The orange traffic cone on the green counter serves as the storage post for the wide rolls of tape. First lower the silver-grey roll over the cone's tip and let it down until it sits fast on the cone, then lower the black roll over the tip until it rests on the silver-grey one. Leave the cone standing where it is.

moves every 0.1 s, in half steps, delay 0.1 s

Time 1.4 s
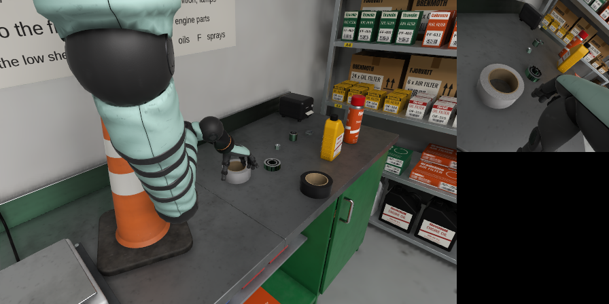C529 R499634461500600500572500570096t515488623i526606624m505606625r484606622l460602603e465598374

hold
Rt500499500i500502499
Rt500492497i501510495m500506497r500503499l500501500
Rt500483492i502520488m500514492r499511494l499506496
Rt500479487i503525482m500522485r498520487l497513490
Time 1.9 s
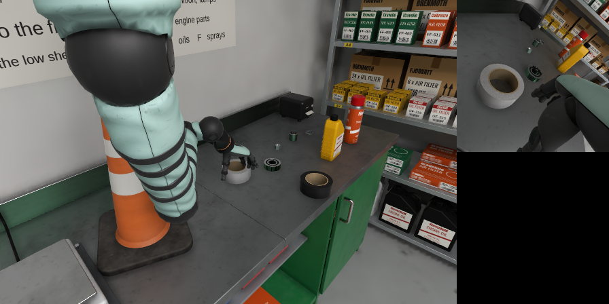C529 R499634461500600500572500570096t515483621i526609623m505610624r484608621l460602603e465598374

Rt500482487i502520483m500520484r498521484l495520482
Rr499512489
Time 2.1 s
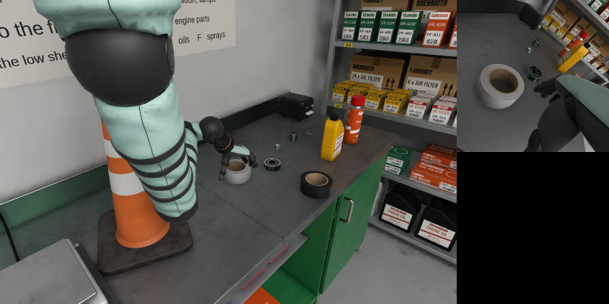C529 R499634461500600500572500570096t515469613i528626613m505624614r482622613l459610598e465598374

Rm500506494r499506494
Rt500498498r500504496
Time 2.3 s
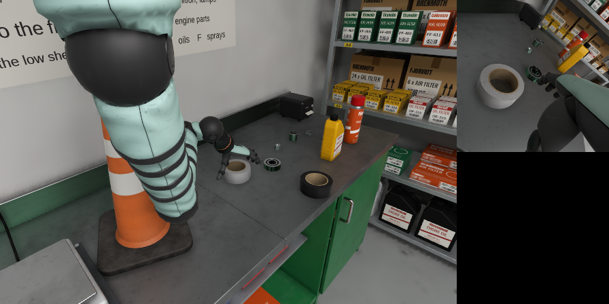C529 R499634461500600500572500570096t515464608i529632605m505632607r481629605l456620588e465598374

Ri500499501m500499501r500501499l499503497
R501496509500496500500t500501500i499495504m500495504r501495504l501498503
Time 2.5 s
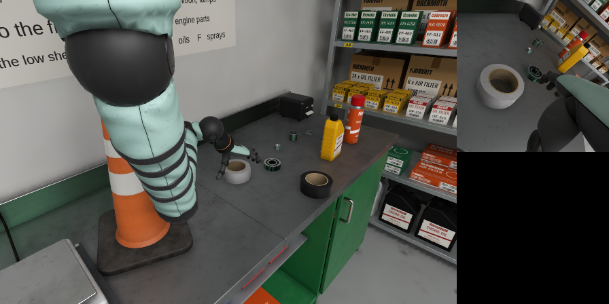C529 R499634461500600500572500570096t515463608i529632605m505633605r481632603l456621587e465598374

R501492523503488501500t500503501i499494505m500495505r501495505
R502492542503480501500t500504503i499495505m500495505r500495504
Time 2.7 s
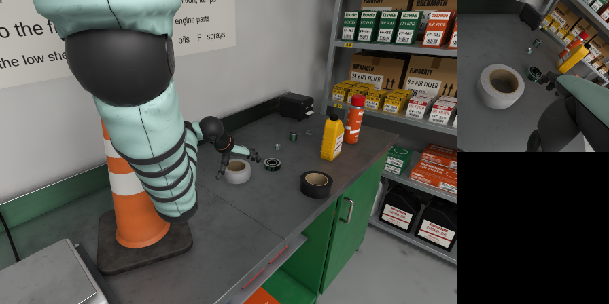C529 R499634463500600500570500572096t515463607i529629607m505630608r482628606l456621587e465597374

R502496557503472501500t500501501i500500501m500499500r500498502
R500504565502468499500t500507505i500497502m500498501
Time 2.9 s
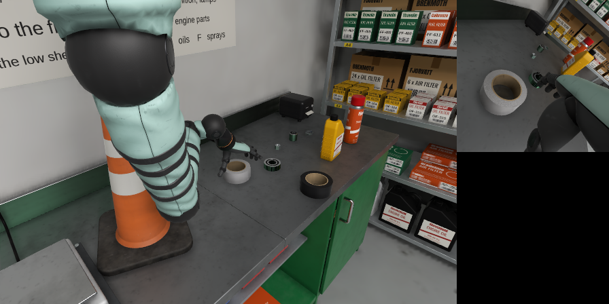C529 R499633468500600501563499578096t515466609i528626610m505627611r482626608l456619589e467597375

R498516562498468497500t500501501i500498502m500498502
R498524562498468497500t500502501i500497502m500499501
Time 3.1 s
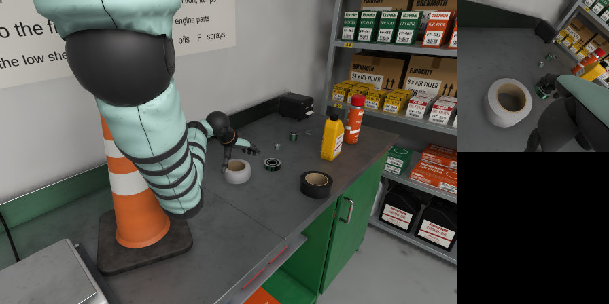C529 R499634475501600500553500585096t515469611i528625611m505627611r482626609l456619590e469596377

R498528559500466500500t500508504i500494503m500496502
R498530547501468502500t500500499i500499500m500499501
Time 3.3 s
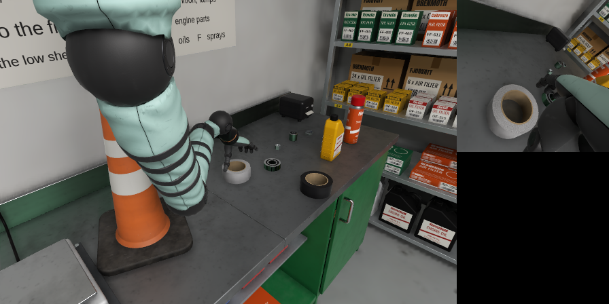C529 R499637482502600499542500591096t515469611i528624612m505626612r482626609l456619590e472595379

R497526538502474503500i500502499
R497522528502480503500m500501500
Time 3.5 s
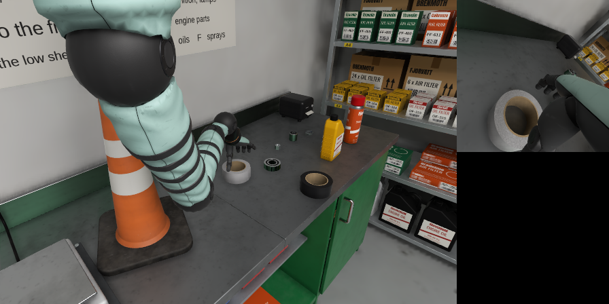C529 R499640487502600499531501595096t515472612i528622613m505624613r482626609l456619590e475593381

R501514519502486503500t500498499
R499508510
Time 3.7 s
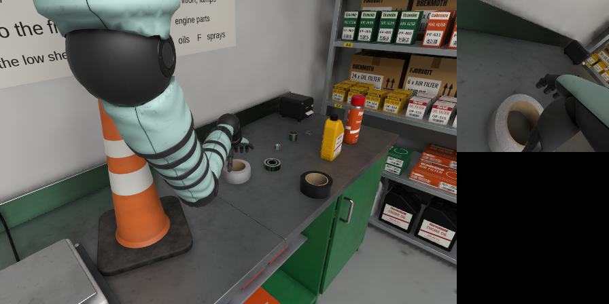C529 R498642490501600499524501597096t515470611i528624612m505625613r482626609l456619590e477592383

R499502503503498501500
hold
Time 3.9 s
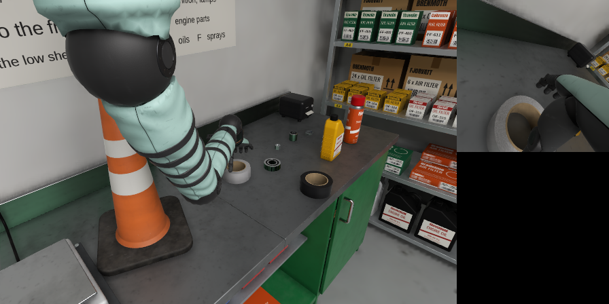C529 R498643491500600500523500597096t515469611i528624612m505625613r482626609l456619590e477592383

hold
R501504502i500499500
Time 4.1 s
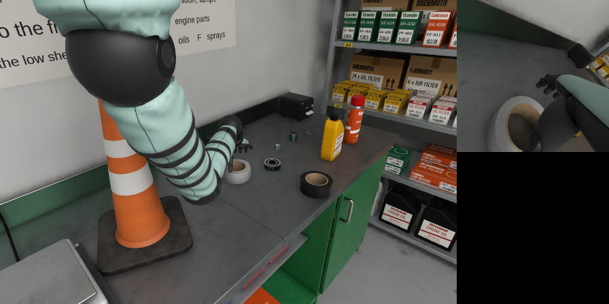C529 R498643490500600500522500597096t515469611i528624612m505625613r482626609l456619590e477592382

R501522502t500502504i500496503m500496503r500496503l501497503
R498540501t500505505i499495504m500495504r501495504l501496504
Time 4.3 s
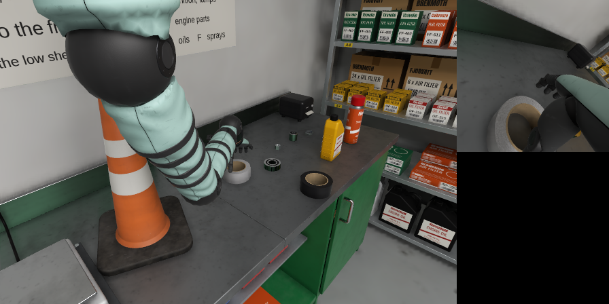C529 R498644491500600500522500597096t515469611i528624612m505625613r482625609l457619590e477592383

R498542501t500505505m500495504r501495504l501496504
R500532500t500504503i499495504m500495504r500495504l501496504
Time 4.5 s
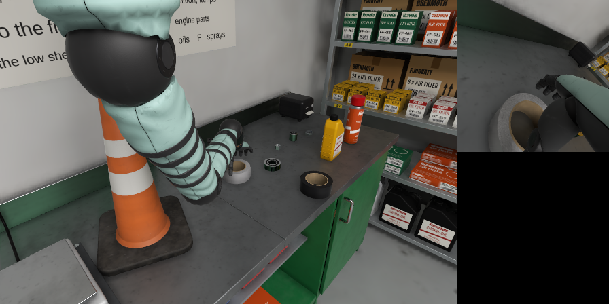C529 R498649491500600500522500597096t515472615i528620615m505621616r482622612l457616593e477592383

R500516500i499495503m500495503r501495504l501496504
Rt500502500i499495504m500495504r501495503l501495504
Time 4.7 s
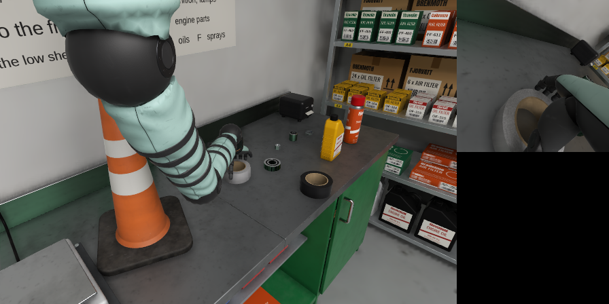C529 R498652491500600500522500597096t515475618i527618617m505618619r483619614l458613595e477592383

Ri499495503m500495503r501495503l501495503
Rt500502500i499495503m500495503r501495503l501495503
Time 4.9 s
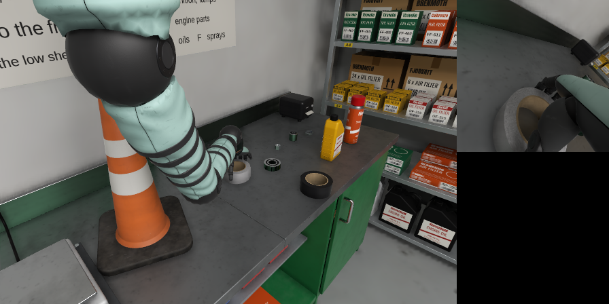C529 R498652491500600500522500597096t515476618i527615619m505615621r483615616l459610598e477592383

Rt500504501i499494503m500494503r500496503l501496503
Rt500505502i500499500m500495503r500496503l501496503
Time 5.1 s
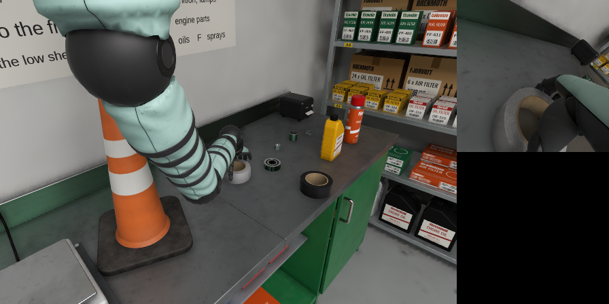C529 R498652491500600500522500597096t515477618i527612621m505612623r483612618l459607599e477592383

Rt500504502m500495502r501495503l501496503
Rt500505503i500502499m500495501r501494502l501496503
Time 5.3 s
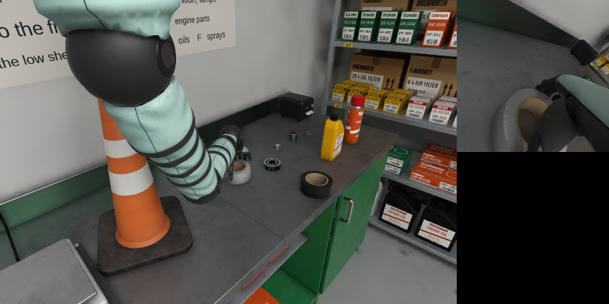C529 R498652491500600500522500597096t515481619i527611621m505609624r484610620l460604602e477592383

Rt500504503m500499500r501494501l501497502
Rt500503501m500499500r500498500
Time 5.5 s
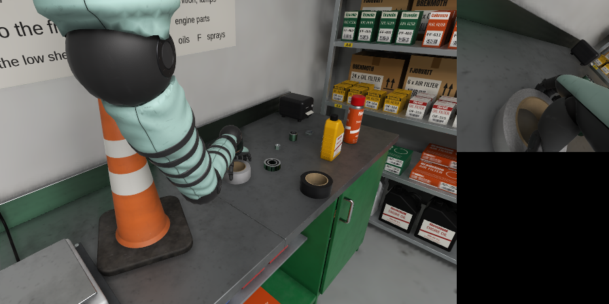C529 R498652491500600500522500597096t515482620i527612620m505608625r484606622l460602603e477592383

R500502500t500513503i500495502m500496501r500499500
Rt500526505i499489503m500491501r500498501
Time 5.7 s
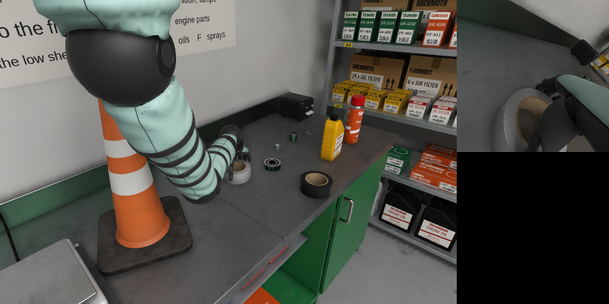C529 R498652491500600500522500597096t515482620i527613620m505609624r484605621l461601604e477592383

Rt500531504i499485504m500488502r500496501
Rt499527504i499487504m500486502r501492502
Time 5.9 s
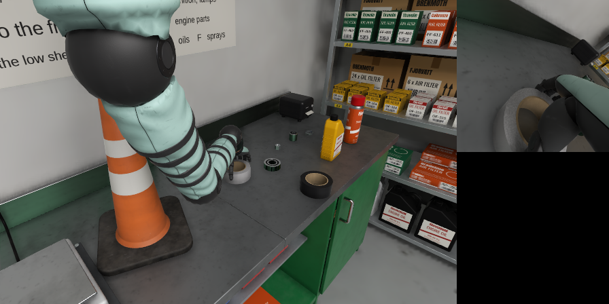C529 R498652491500600500522500597096t516488622i526609621m505609624r484607621l461601604e477592383

Rt499525503i500488503m500485502r501491502
Ri500488504
Ri500488503
R500496500e502494499
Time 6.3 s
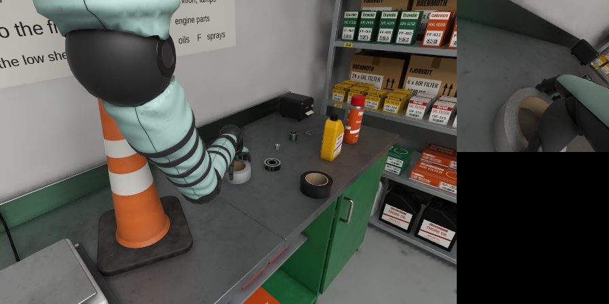C529 R498652491500600500522500597096t516489622i526609621m505610624r484606621l461601604e477592383

R500486500e502482499
R501470502i500487504m500483502r500493502e502470499
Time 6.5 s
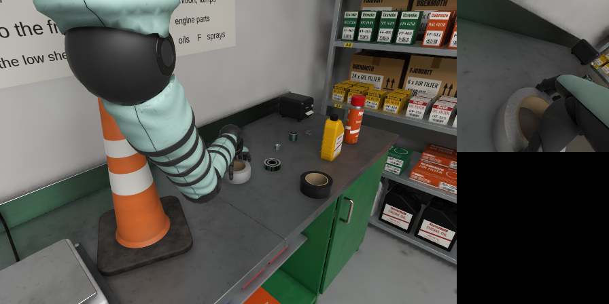C529 R498651490500600500522500597096t516489623i526610621m505611624r484607621l461601604e477590383

R501456502e500462500
R501448502t497522502i500486504l500501500e500458500
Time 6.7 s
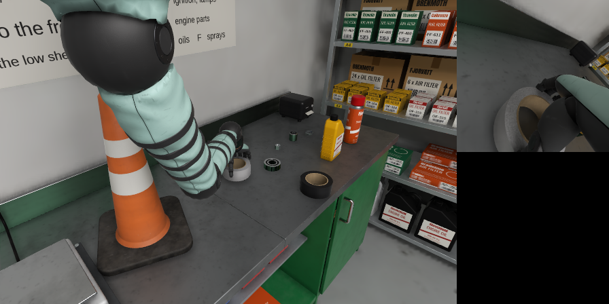C529 R498646491500600500522500597096t516490623i527611620m505612624r484608621l461601604e477586383

R501444502e500458500
R501450502e500460500
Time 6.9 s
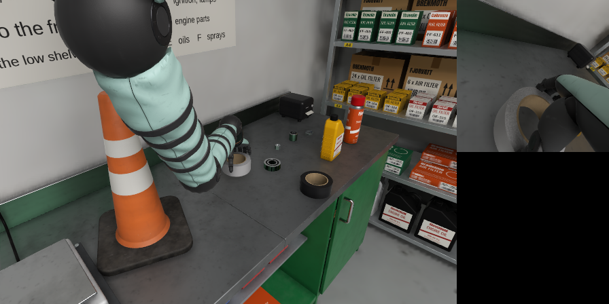C529 R498640491500600500522500597096t516490623i527611620m505612624r484609621l461601604e477581383

R500458500i500485504r501490502e500460500
R500460500e500460500
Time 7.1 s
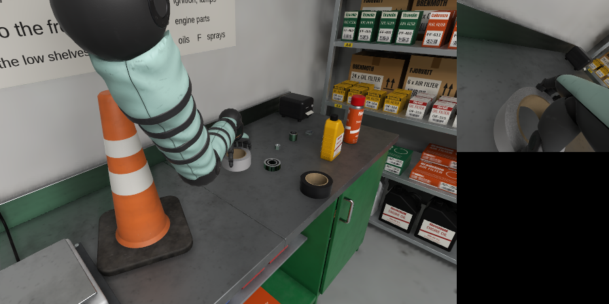C529 R498635491500600500522500597096t516490623i527611620m505612624r484609621l460601604e477577383

R498458501t497521502i500485505e501460502
R498456501e501460502
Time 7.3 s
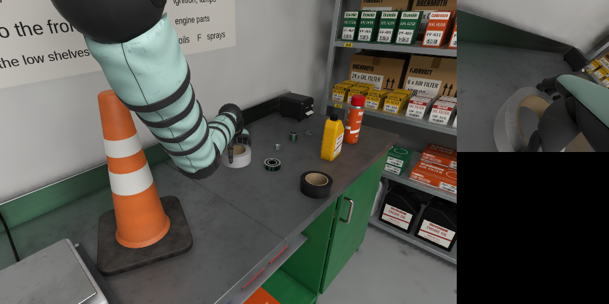C529 R498630491500600500522500597096t516490623i527611620m505612624r484608621l460601604e477572383

R500460500e501460502
R500460500e501460502
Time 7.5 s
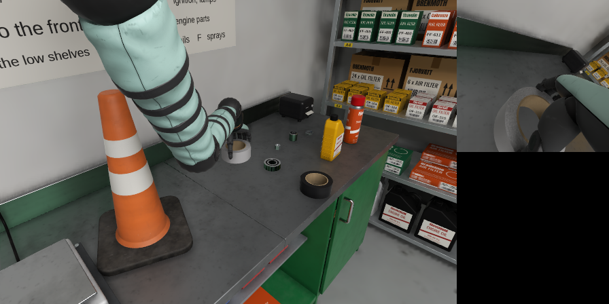C529 R498626491500600500522500597096t516490623i527611620m505612624r484608621l460601604e477568383

R500460500t496520502i500484505m500481503e501460502
R501458502e501460502
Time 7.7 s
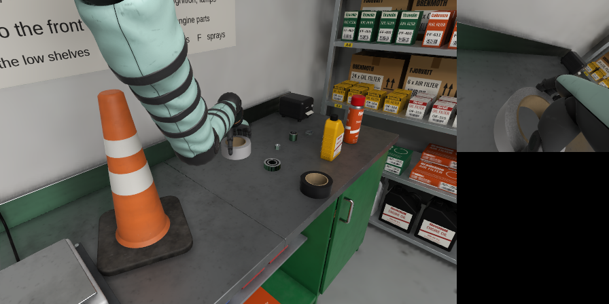C529 R498621491500600500522500597096t516490623i527611620m505612624r484608621l460601604e477563383

R501460502i500484505e501460502
R500460500i500484504m500481502e500460500
